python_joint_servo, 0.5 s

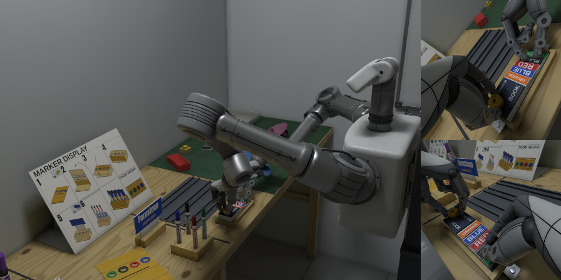R joints 64 65 -91 126 38 -16 90, 519 -51 35, -31 59 -74, 88 47 1, 1, tips 17 38 134, 17 63 136, 7 47 80, -11 44 72. L joints 112 49 -117 123 -133 40 -86, 519 75 52, 1 0 -100, -88 48 -1, 15, tips 16 -35 133, 25 -69 136, 6 -62 134, -11 -47 60. Torso joints 631. Base. Camera -185 1319 916, 48 -79 -39, -86 -51 -3
right.servo_j([1.121, 1.131, -1.589, 2.192, 0.659, -0.274, 1.572])
right.gripper.move(0.001)
right.move_thumb(0.017, 0.038, 0.134)
right.move_index(0.017, 0.063, 0.136)
right.move_middle(0.007, 0.047, 0.080)
right.move_ring(-0.011, 0.044, 0.072)
left.servo_j([1.949, 0.851, -2.049, 2.143, -2.315, 0.693, -1.506])
left.gripper.move(0.015)
left.move_thumb(0.016, -0.035, 0.133)
left.move_index(0.025, -0.069, 0.136)
left.move_middle(0.006, -0.062, 0.134)
left.move_ring(-0.011, -0.047, 0.060)
torso.move(0.631)
base.move(0.000, 0.000, 0.000)

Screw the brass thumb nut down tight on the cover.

right.servo_j([1.119, 1.128, -1.590, 2.190, 0.658, -0.276, 1.571])
right.gripper.move(0.004)
right.move_thumb(0.017, 0.037, 0.135)
right.move_index(0.016, 0.066, 0.136)
right.move_ring(-0.011, 0.044, 0.071)
left.servo_j([1.952, 0.851, -2.051, 2.141, -2.310, 0.689, -1.510])
left.gripper.move(0.030)
left.move_thumb(0.015, -0.026, 0.133)
left.move_index(0.025, -0.077, 0.135)
left.move_middle(0.006, -0.073, 0.134)
left.move_ring(-0.011, -0.046, 0.064)
